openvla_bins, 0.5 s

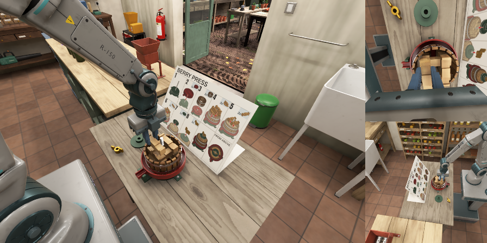R -109 61 573, 0 74 67, 74 -45 50, 21. Base. Camera 582, 0 -74 -67

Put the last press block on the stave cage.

130 138 135 128 128 128 1 128 128 128
